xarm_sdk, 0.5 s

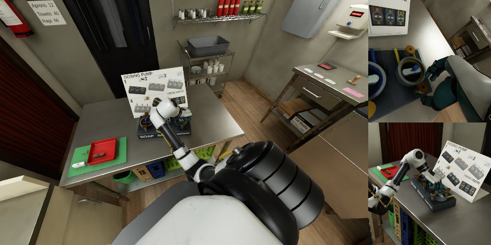R 424 -350 123, 0 0 -100, 17 -99 0, 38, tips 13 20 124, 25 73 125, 6 72 125, -10 40 60, -21 40 55. Base. Head -40 50. Camera 50 -53 683, 49 -41 -77, -64 -77 0
arm.set_servo_cartesian([423.7, -350.3, 123.1, 179.9, 0.2, 9.7])
arm.set_gripper_position(334)
arm.move_thumb(12.6, 19.9, 124.2)
arm.move_index(24.7, 72.9, 125.2)
arm.move_middle(6.5, 72.3, 125.3)
arm.move_ring(-9.7, 39.9, 60.4)
arm.move_little(-21.5, 39.5, 54.6)
base.move(0.0, 0.0, 0.0)
head.move(-40.0, 49.9)

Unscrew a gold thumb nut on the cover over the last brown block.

arm.set_servo_cartesian([424.6, -349.6, 141.4, 180.0, 0.3, 9.8])
arm.set_gripper_position(326)
arm.move_thumb(14.7, 20.9, 124.2)
arm.move_index(24.0, 72.4, 125.3)
arm.move_middle(6.5, 72.6, 125.2)
arm.move_ring(-9.7, 39.7, 65.6)
arm.move_little(-20.8, 39.3, 59.4)
base.move(0.1, 0.1, 0.0)
